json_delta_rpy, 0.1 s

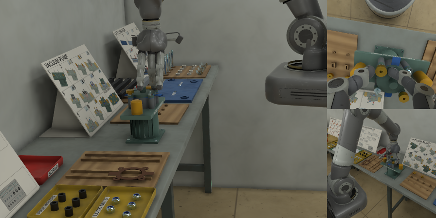R 539 124 187, 1 0 -100, -32 95 0, 27, tips 0 -26 176, 30 125 157, 0 24 178, -30 124 157. Base. Camera -161 1557 541, 41 -87 -27, -91 -41 -6

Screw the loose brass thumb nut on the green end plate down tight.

{"arm": {"position": {"x": -0.7, "y": -0.5, "z": -0.4}, "rotation": {"roll": 0.0, "pitch": 0.2, "yaw": 11.5}, "grip": 0.16, "thumb": {"thumb_x": 0.0, "thumb_y": 2.5, "thumb_z": -0.5}, "middle": {"middle_x": 0.0, "middle_y": -2.1, "middle_z": 0.0}}}
